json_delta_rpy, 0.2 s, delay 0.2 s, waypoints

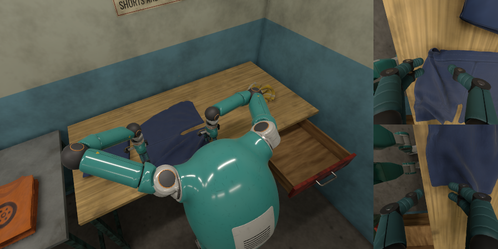R 295 -106 909, 1 1 -100, 100 -3 1, 50, tips 0 -34 145, 12 33 147, -12 33 147. L 385 263 909, 1 0 -100, 100 -4 1, 47, tips 0 33 145, 12 -32 146, -12 -31 146. Base. Camera -338 269 1871, 63 -24 -73, -43 -90 -8

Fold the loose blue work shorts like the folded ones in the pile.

{"right": {"position": {"x": -5.7, "y": 2.9, "z": -6.0}, "rotation": {"roll": -0.5, "pitch": 0.2, "yaw": 0.9}, "grip": 0.40, "thumb": {"thumb_x": 0.0, "thumb_y": -0.3, "thumb_z": 0.0}, "index": {"index_x": 0.0, "index_y": 0.4, "index_z": 0.1}, "middle": {"middle_x": 0.0, "middle_y": 0.4, "middle_z": 0.0}}, "left": {"position": {"x": -4.8, "y": 3.4, "z": -6.0}, "rotation": {"roll": -0.2, "pitch": 0.5, "yaw": 2.5}, "thumb": {"thumb_x": 0.0, "thumb_y": -0.3, "thumb_z": 0.7}, "index": {"index_x": 0.0, "index_y": -0.4, "index_z": 0.1}, "middle": {"middle_x": 0.0, "middle_y": -0.4, "middle_z": 0.1}}, "base": {"forward": -0.4, "left": -0.1, "turn_left": 0.0}}
